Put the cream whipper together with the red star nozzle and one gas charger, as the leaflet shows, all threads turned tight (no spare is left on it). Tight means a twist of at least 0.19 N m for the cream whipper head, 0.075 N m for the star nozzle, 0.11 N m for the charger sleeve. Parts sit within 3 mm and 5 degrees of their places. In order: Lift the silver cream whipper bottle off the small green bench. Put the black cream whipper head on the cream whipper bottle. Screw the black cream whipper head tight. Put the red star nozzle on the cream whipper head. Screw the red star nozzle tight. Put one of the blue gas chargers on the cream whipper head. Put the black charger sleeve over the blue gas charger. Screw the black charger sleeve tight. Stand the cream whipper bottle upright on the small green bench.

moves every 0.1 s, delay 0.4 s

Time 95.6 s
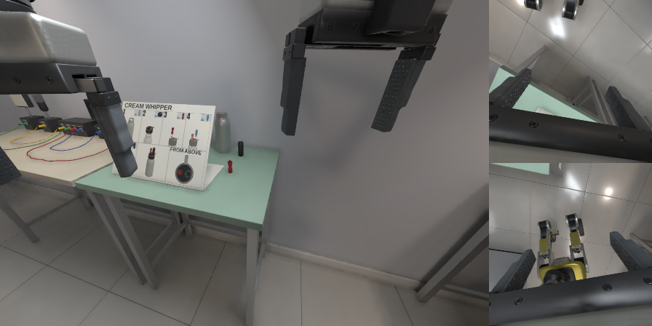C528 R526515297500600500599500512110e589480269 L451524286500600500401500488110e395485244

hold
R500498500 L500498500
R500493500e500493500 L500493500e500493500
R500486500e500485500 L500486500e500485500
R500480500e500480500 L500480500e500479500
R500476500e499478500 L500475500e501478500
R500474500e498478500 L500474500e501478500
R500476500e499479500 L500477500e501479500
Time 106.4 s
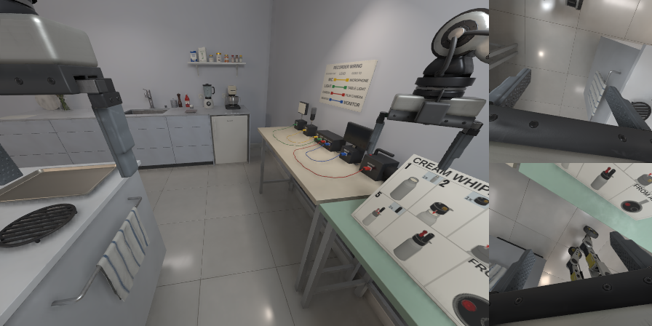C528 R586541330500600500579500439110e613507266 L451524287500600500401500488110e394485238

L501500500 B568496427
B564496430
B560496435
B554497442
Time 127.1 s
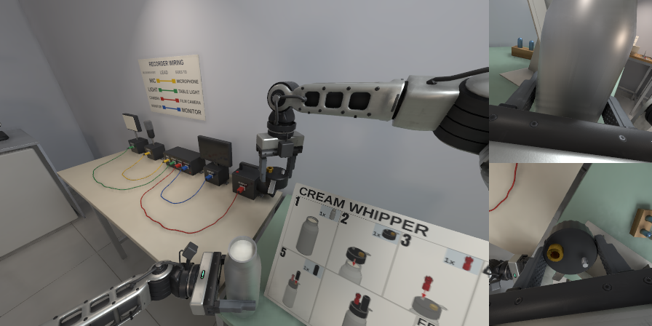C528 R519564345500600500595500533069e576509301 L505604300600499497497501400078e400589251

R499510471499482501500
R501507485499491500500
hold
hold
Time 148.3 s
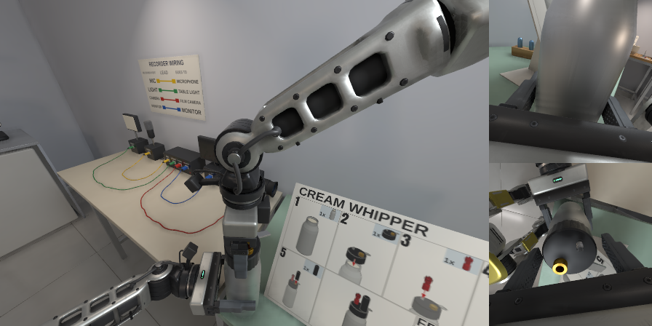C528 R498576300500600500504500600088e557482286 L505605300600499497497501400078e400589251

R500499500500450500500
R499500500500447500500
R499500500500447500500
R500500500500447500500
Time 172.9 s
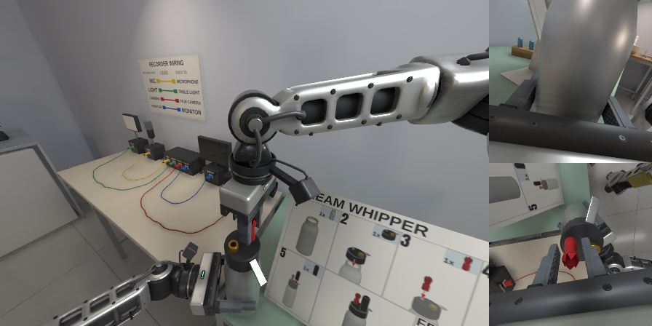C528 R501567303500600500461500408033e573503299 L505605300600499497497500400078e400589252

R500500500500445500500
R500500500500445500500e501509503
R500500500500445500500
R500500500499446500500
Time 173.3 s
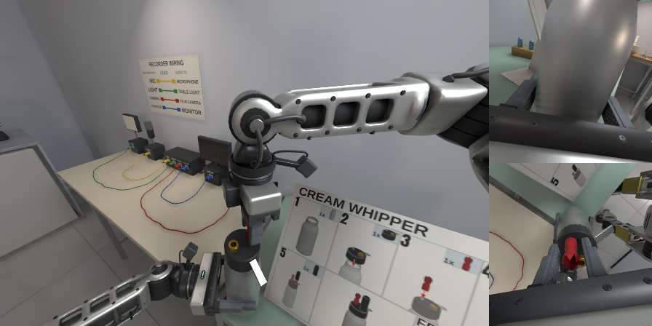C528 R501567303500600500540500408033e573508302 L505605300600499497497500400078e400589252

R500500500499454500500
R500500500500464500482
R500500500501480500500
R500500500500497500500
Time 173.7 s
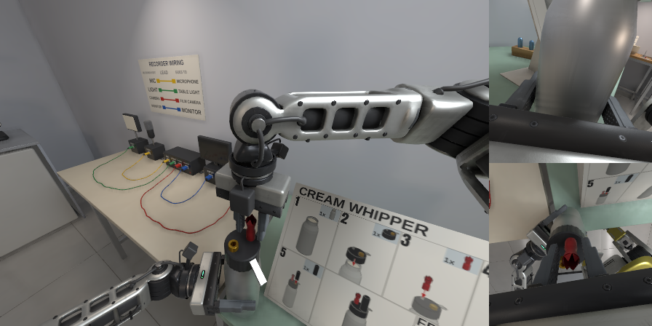C528 R501567303500600500594500465033e574513303 L505604300600499497497500400078e399589252

R500500499500518500500e500494498
R500500499500535500494
R500500500500546500500
R500500500500552500500e500489496
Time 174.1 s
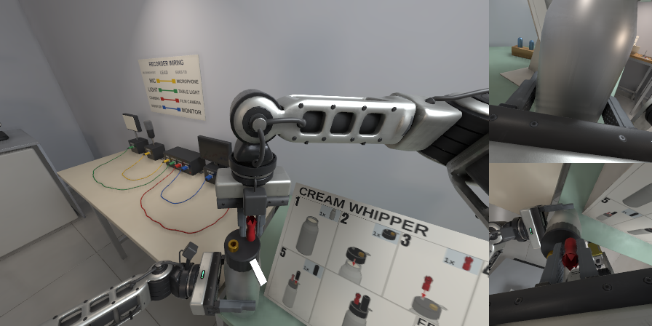C528 R501566303500600500600500507020e573516305 L505604300600499497497500400078e399589252

R500500500500555500500
R499500500500555500500
R499500500500555500500e499489496
R500501500500555500500
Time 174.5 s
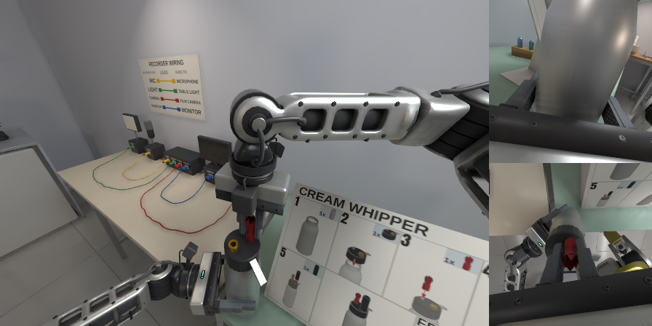C528 R501566303500600500590500456019e574514304 L505604300600499497497500400078e399589252

R500501500500555500500e499486494
R500501500500555500500
R499501500500556500500
R499500500500556500500
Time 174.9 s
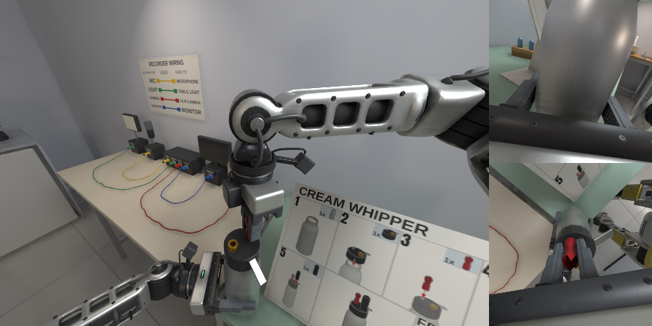C528 R501566303500600500530500404019e573509302 L505604300600499497497500400078e399589252

R499500500500555500500e497485493
R500501500500555500500
R500501500500555500500 L500500500500500500500
R500501500500555500500
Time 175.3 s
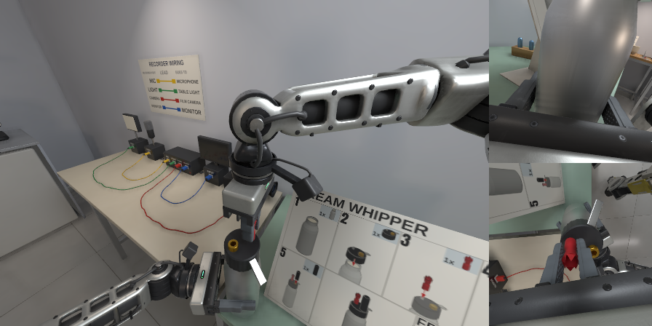C528 R501567303500600500451500413019e573504299 L505604300600499497497500400078e399589252

R500500501500555500500e494484490
R500501501500555500500
R500501501500555500500
R500501500500556500500
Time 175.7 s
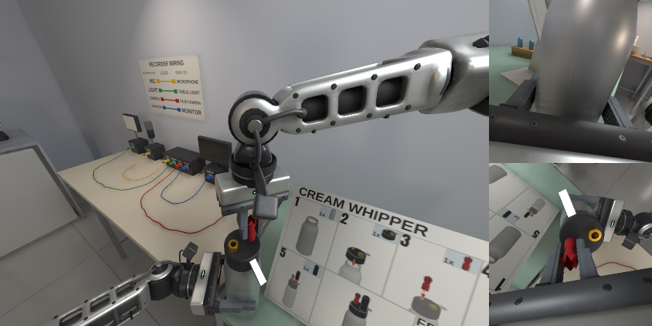C528 R501567303500600500403500476019e572498296 L505605300600499497497500400078e400589252

R500501500500556500500e491482487
R500500500500554500500
R500500501500546500500
R500500501500535500514 L500500500
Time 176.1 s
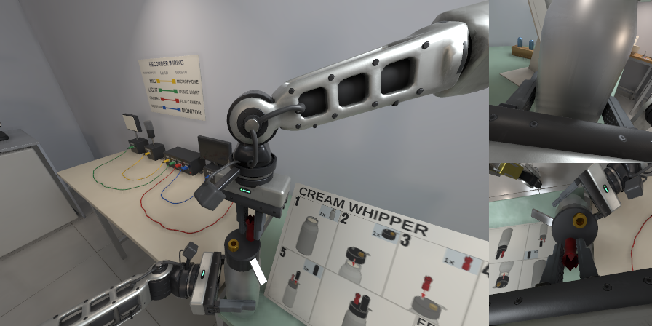C528 R501567303500600500415500553019e570491292 L505605300600499497497500400078e400589252

R500500500500519500500
R500500500500503500500
R500500500500483500500
R500500500500466500500
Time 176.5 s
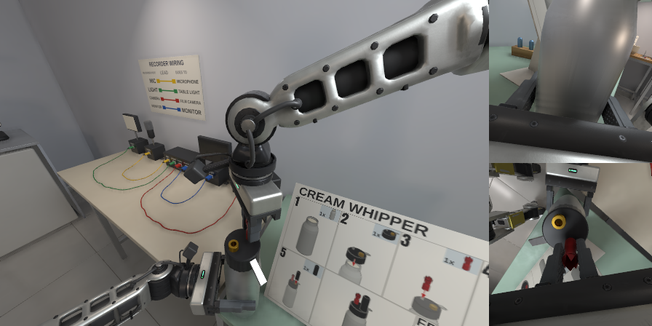C528 R501567303500600500472500596022e566484287 L505605300600499497497500400078e400589252

R501500500500453500500
R500500500500447500500
R500500500500445500500
R500500500500445500500
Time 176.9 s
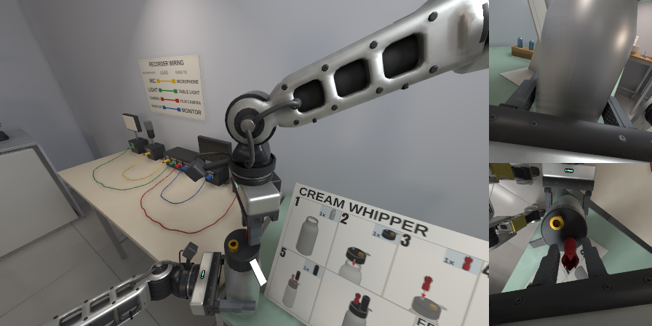C528 R501567303500600500466500594033e566484287 L505605300600499497497500400078e400589252

R500501500500445500500e506514509
R500501500500445500500
R500500500500445500500
R500500500500445500500
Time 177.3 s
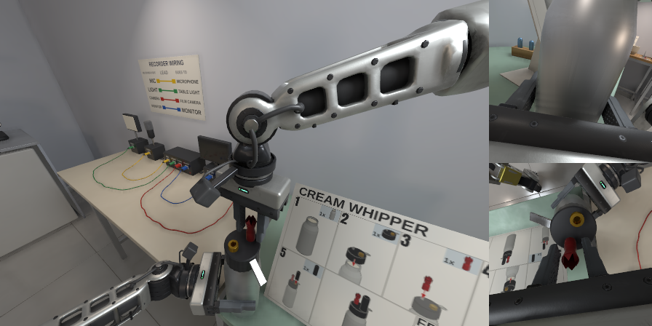C528 R501567303500600500410500544033e570491292 L505605300600499497497500400078e400589252

R500500500500445500500e503513507
R500500500500445500500
R500500500500445500500
R500500500500445500500
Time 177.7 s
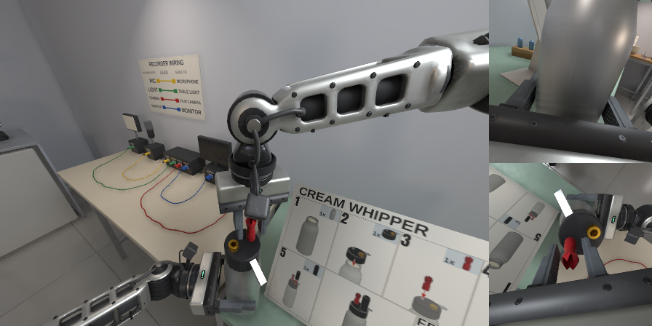C528 R501567303500600500406500465033e572497296 L505604300600499497497500400078e400589252

R500500500500445500500e502513506
R500500500500445500500
R500501500499445500500e501509504
R500501500499444500500
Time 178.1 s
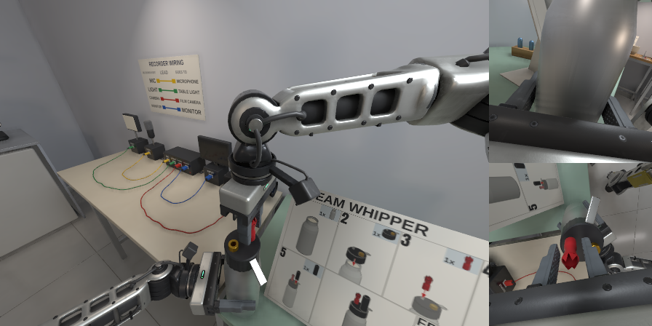C528 R501567303500600500460500408033e573503299 L505604300600499497497500400078e400589252

R500500500500444500500
R500500500500445500500
R500500500500445500500
R500500500500447500500e500509503
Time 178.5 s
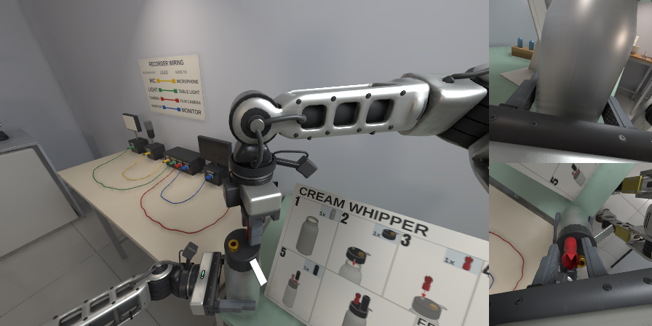C528 R501567303500600500539500408033e573508302 L505604300600499497497500400078e400589252

R500500500500454500500
R500500500500464500500
R500500500500479500500
hold
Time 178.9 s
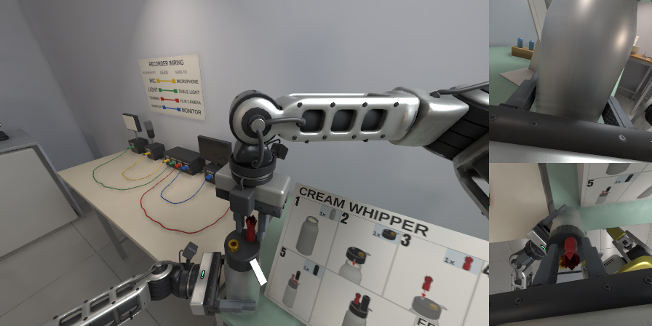C528 R501567303500600500594500465033e573514304 L505604300600499497497500400078e400589252

R500500500
hold
R500500500500501500482
hold
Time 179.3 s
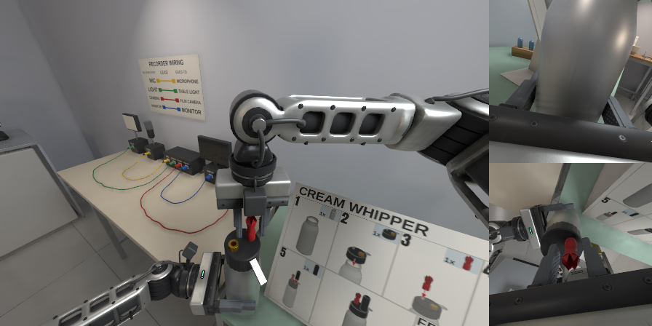C528 R501567303500600500600500509033e573516305 L505604300600499497497500400078e400589252

R500500500500504500500
R500500500500519500500
R500500500500534500500e500491497
R500500500500546500494
R500500500500552500500
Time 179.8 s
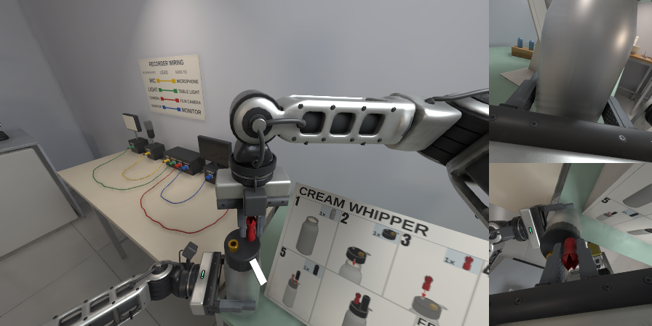C528 R501567303500600500600500508020e573516305 L505604300600499497497500400078e399589252

R500500500500555500500
R500500500500555500500e499486495
R500500500500555500500
R500500500500555500500
